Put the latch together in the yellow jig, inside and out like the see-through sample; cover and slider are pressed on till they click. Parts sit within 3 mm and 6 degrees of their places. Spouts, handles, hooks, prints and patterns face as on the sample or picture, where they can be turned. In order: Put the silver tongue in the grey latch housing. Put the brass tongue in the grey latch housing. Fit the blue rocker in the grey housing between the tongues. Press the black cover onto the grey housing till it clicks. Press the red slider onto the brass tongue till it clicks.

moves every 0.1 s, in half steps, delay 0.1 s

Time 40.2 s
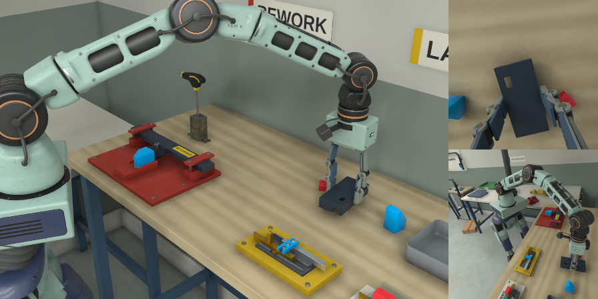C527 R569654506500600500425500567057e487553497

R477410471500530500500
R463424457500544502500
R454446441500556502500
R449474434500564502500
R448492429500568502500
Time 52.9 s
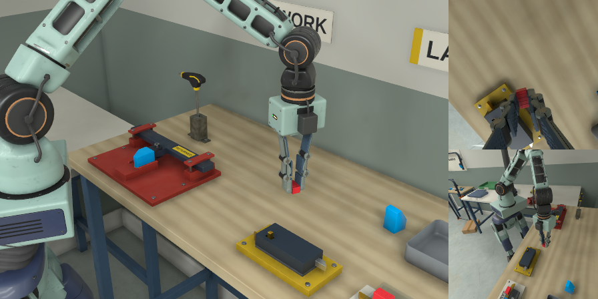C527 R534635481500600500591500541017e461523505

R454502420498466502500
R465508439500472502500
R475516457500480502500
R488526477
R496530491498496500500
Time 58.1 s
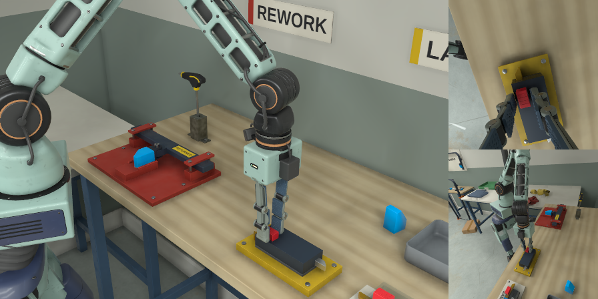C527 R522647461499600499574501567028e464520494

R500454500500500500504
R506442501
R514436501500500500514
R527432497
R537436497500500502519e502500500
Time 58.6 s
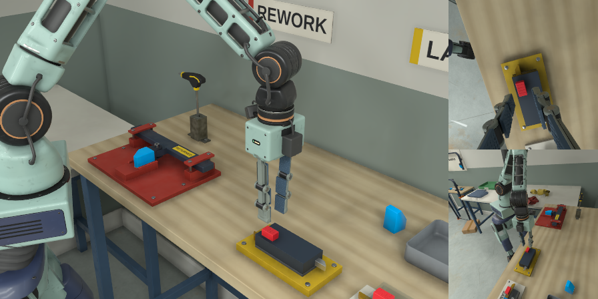C527 R524634461500600499574501567038e458515493

R543446496e514508503
R541460499502500500510e516512499
R529474499
R517486497500500500500
R509496498
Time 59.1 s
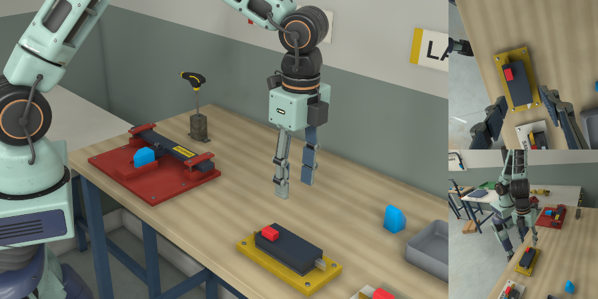C527 R534621460499600500574501567060e460517493

R504500501
hold
hold
hold
hold
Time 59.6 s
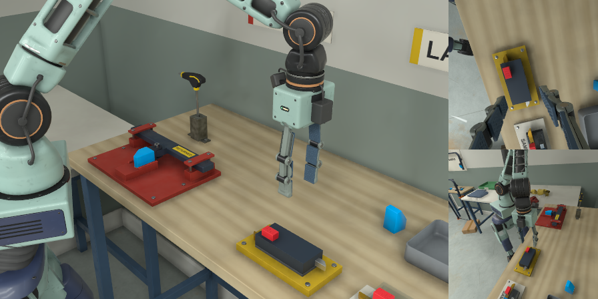C527 R535620460499600500574501567060e460517493

hold
hold
hold
hold
hold
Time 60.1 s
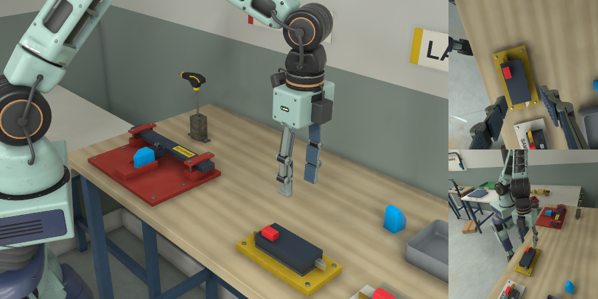C527 R535620460499600500574501567060e460517493

hold
hold
hold
hold
hold
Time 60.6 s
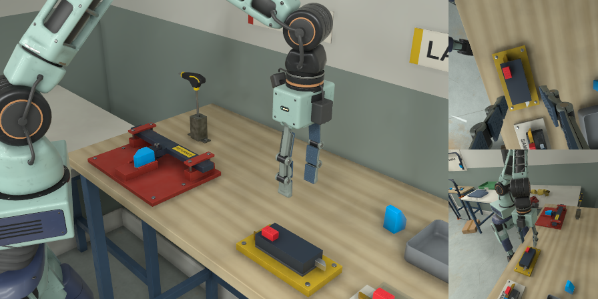C527 R535620460499600500574501567060e460517493

done
